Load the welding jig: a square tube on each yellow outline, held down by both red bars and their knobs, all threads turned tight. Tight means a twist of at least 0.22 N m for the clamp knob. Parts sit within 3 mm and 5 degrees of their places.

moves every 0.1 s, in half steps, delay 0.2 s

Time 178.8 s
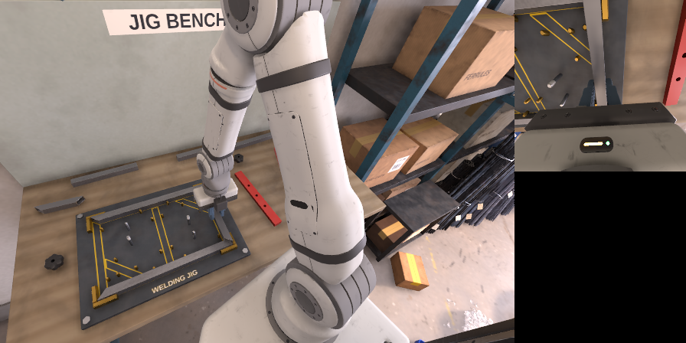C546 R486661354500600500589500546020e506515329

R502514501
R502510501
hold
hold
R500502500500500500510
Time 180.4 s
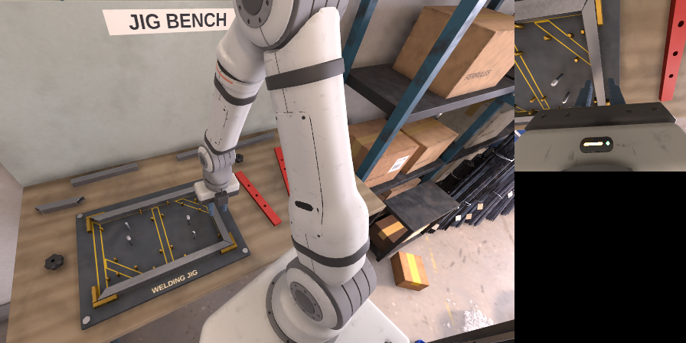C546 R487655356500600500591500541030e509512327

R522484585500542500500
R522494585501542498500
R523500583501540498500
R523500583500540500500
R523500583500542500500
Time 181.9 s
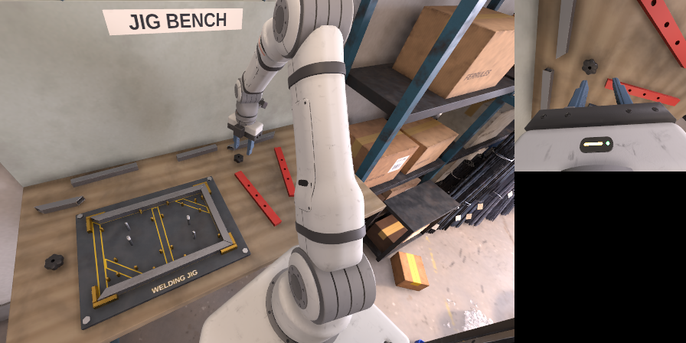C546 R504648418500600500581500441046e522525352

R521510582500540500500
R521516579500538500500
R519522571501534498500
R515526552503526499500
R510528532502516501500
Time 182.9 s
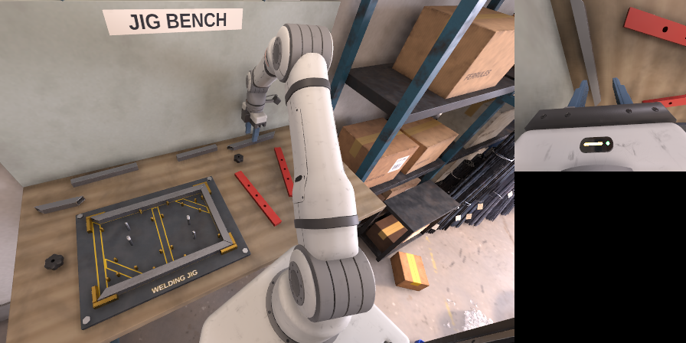C546 R511655445500600501547501412046e525543369

R504512509500496500510
R508524517500492500500
R511544516500492500500
R507552511500494500500
R503548502
R502534501
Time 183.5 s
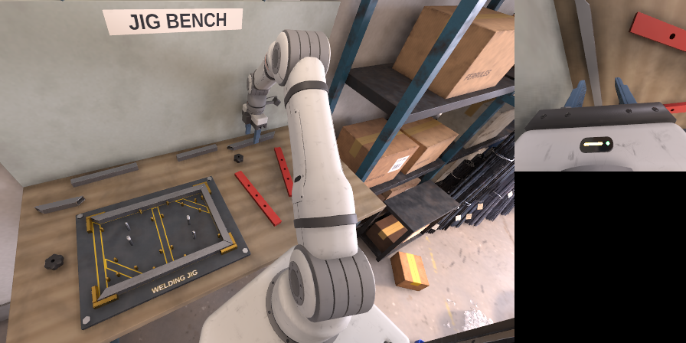C546 R512658447500600500550501414054e526547372

R500516500
hold
hold
hold
hold
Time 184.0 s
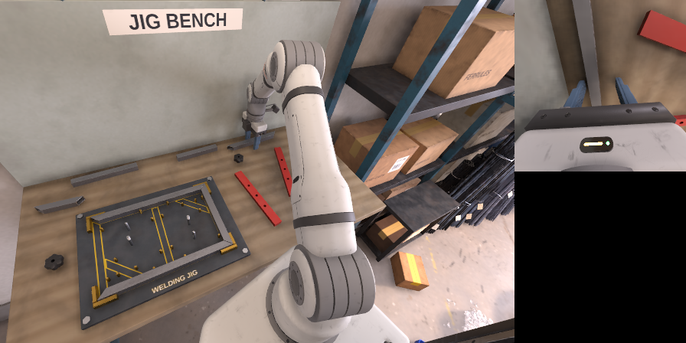C546 R513667448500600501552501414056e526552374

R500500500500500500460
R500500500500500500460
R500500500500500500460
R500500500500500500460
R501500498500500500464
hold
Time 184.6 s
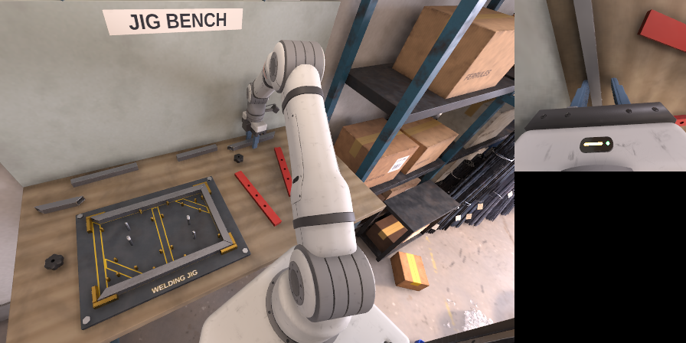C546 R513667448500600501552501414036e525552374

hold
hold
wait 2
R500474500
R499448497
R488418481500494500500
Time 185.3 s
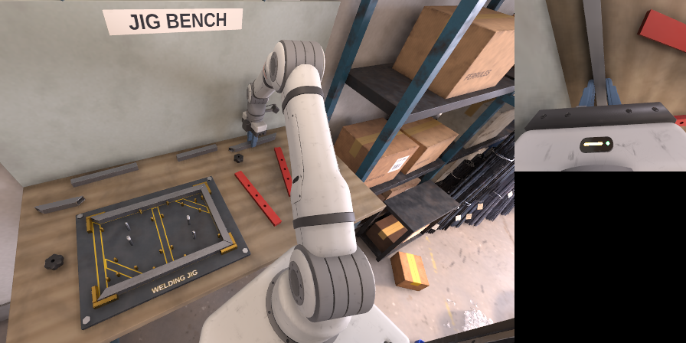C546 R513667447500600501552501414020e526552374

R473410460500488500500
R451426436500480500500
R436454417500472500500
R427482406498468499500
R426492404498468499500
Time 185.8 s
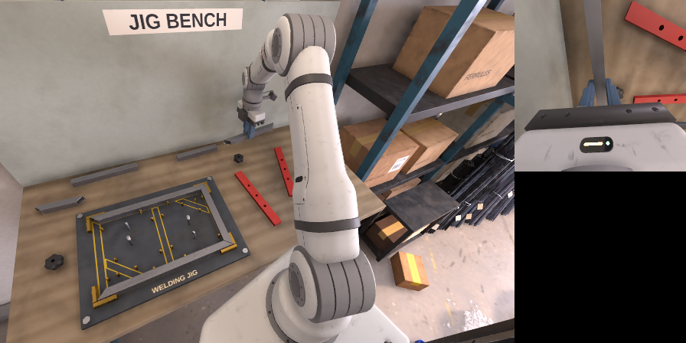C546 R506649438499600501560501420020e524539366

R425498401500468500500
R425498401500468500500
R427498402500468500500
R427498402499468502500
R427498402499468502500
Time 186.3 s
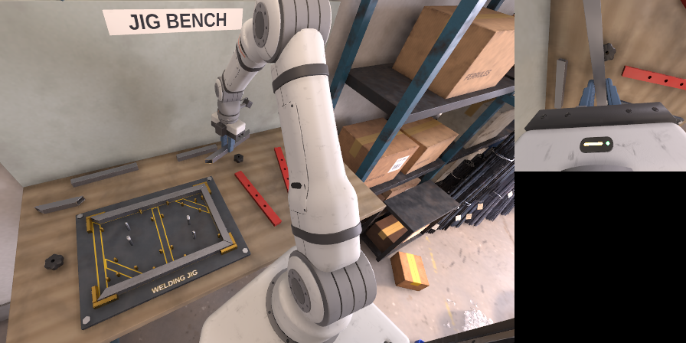C546 R488648414500600501580500440020e515527352

R427496402498468499500
R427496402498468499500
R427498402500468500500
R427498402499468502500
R427498402499468502500
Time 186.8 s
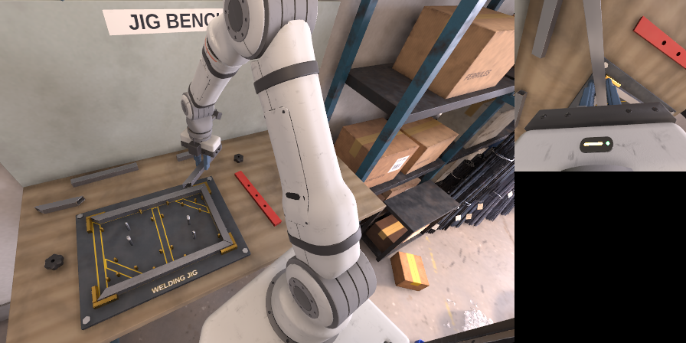C546 R469648389500600500593500464020e505521340

R426498404499468502500
R427498402500468500500
R427498402500468500500
R427498402500468500500
R426498404499468502500
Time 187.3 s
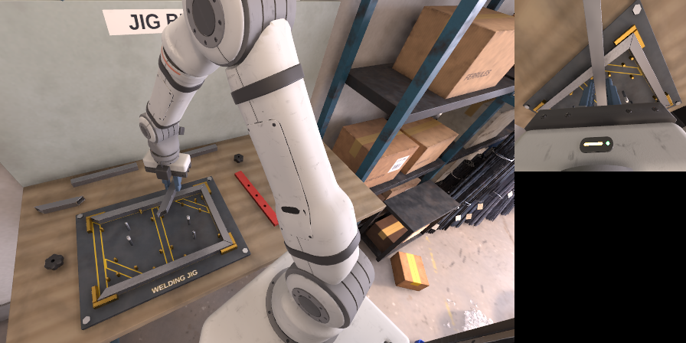C546 R451648365500600500600500492020e496518327

R424498403499468502500
R424498403499468502500
R426498404498468499500
R426498404498468499500
R425500405500468500500
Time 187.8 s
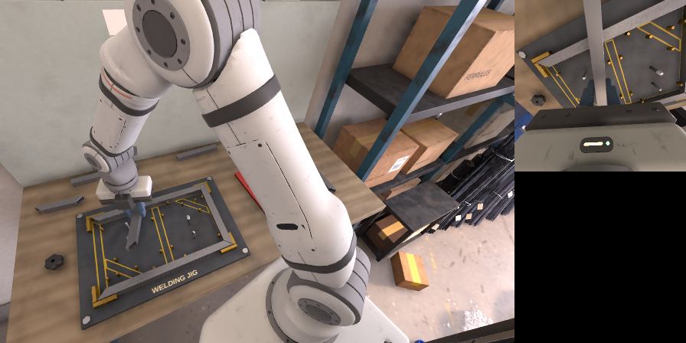C546 R432648340500600500598500520020e487518315

R431508411499472502500
R442518423499476502500
R461524449499484502500
R478526474499490502500
R492524490
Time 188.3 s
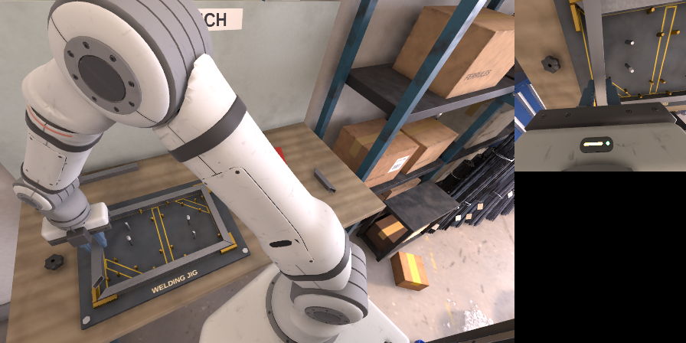C546 R416651318500600500590500543020e477523304

R498522499
R500516500
R502510501
R502506501
R500506500
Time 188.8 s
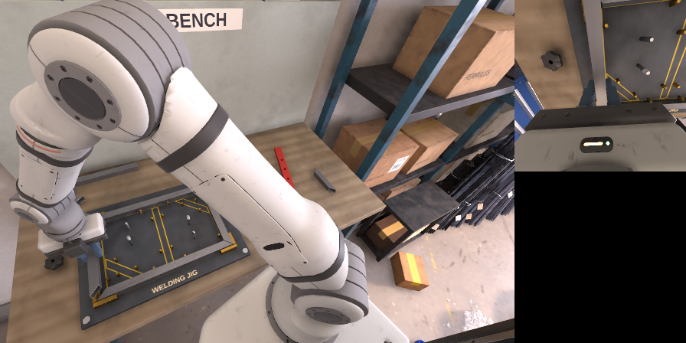C546 R414656316500600499589501545020e473526303

hold
hold
hold
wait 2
R502504501
R502510501
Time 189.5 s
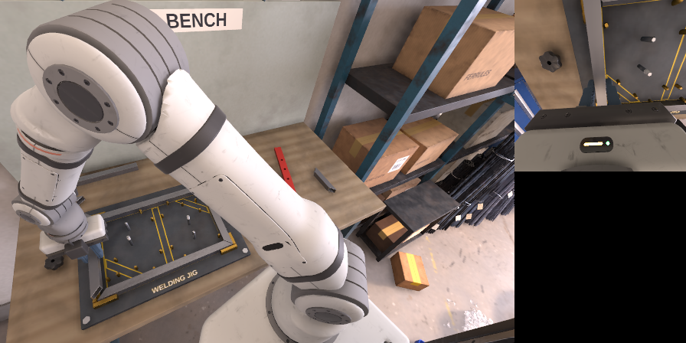C546 R414658316500600499589501545020e472527303

R503512502
R503508502
R503506502
R502508501
R500512500
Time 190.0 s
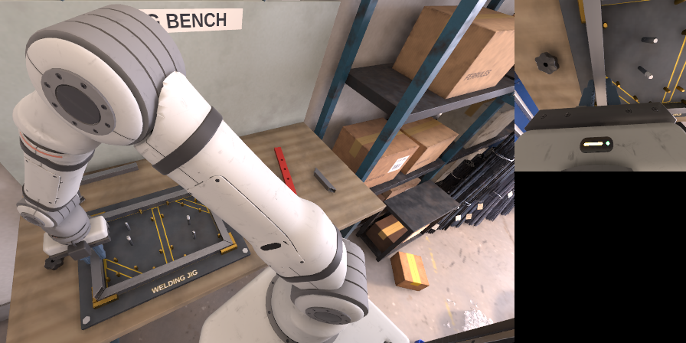C546 R414660316500600499589501545020e471528304

R500516500
R500516500
R498514499
R498508499502500501500
hold
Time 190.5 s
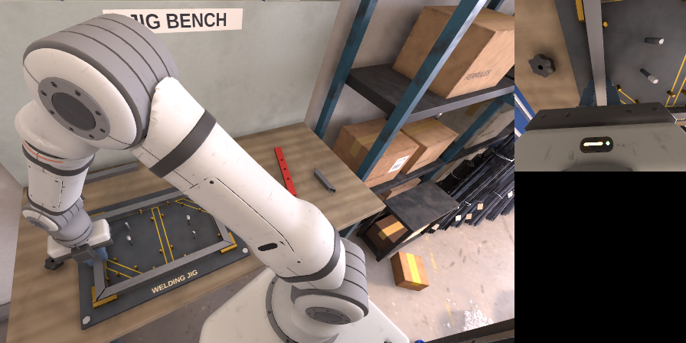C546 R414664317500600499589501545020e469530304

hold
R499504497500500500510
hold
hold
R500502500
hold
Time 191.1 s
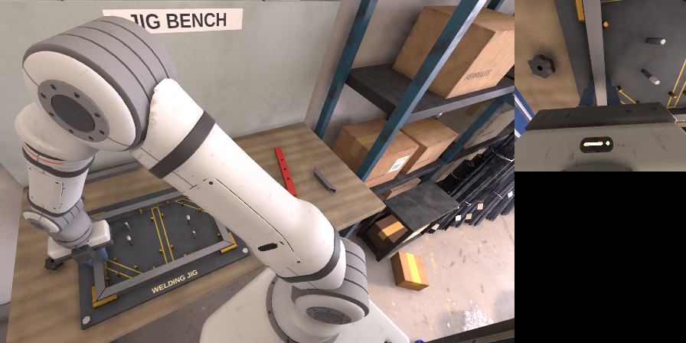C546 R414664316499600500589501545024e468531304

hold
hold
R500478500
R499454502500498500500
R488432511500488500500
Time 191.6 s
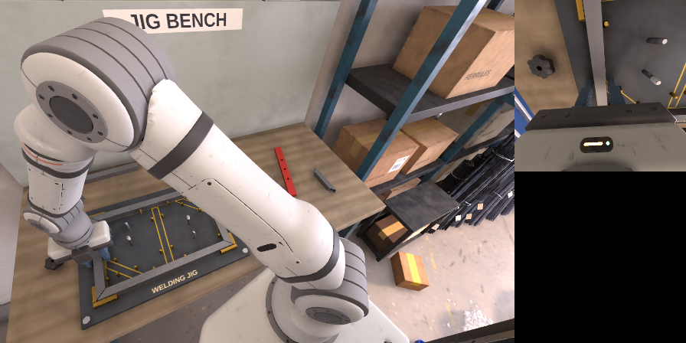C546 R414665316499600500589501545030e468531304

R476430523500476500508
R464444531500468500500
R461464535500462500500
R459480538500460500500
R458488540500460500500
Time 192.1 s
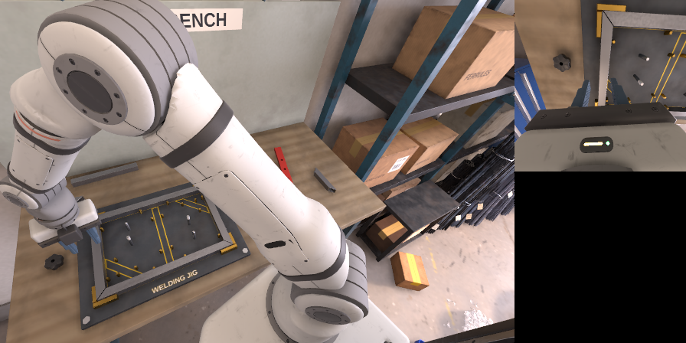C546 R409650321499600500580501560038e474526304

R459496538500460500500
R458498537500460500500
R458500537500462500500
R458500540502462501500
R459500538502460501500
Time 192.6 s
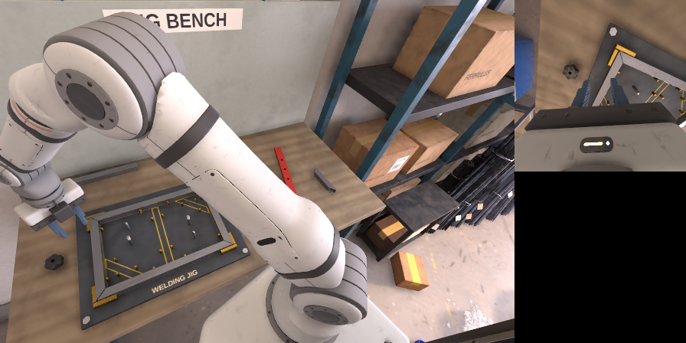C546 R399648331500600499555501584038e469531309

R459500538500460500500
R459500538500460500500
R459500538500460500500
R459500538502460501500
R458502537502462501500
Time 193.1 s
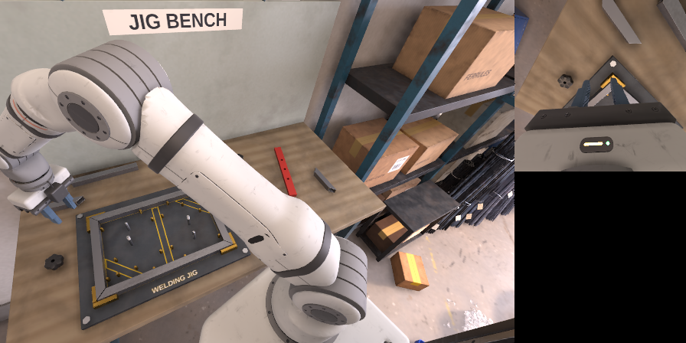C546 R390648339500600500527500596038e464540314

R458504537500462500500
R459506538500460500500
R459508538499460502500
R459512538499460502500
R461516535500464500500
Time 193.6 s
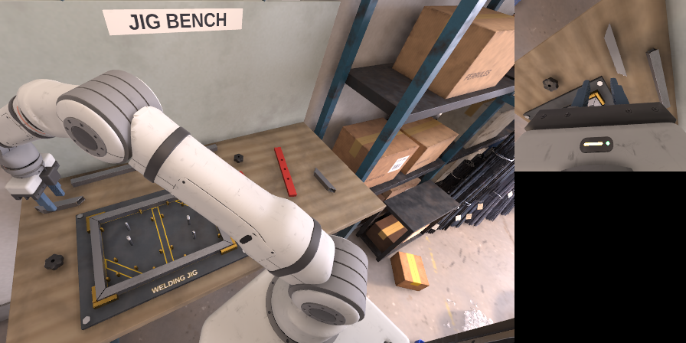C546 R378649350500600500489500599038e458551319

R466520531502468501500
R475522524502476501500
R483522515502484501500
R490516508500492500500
R496506502
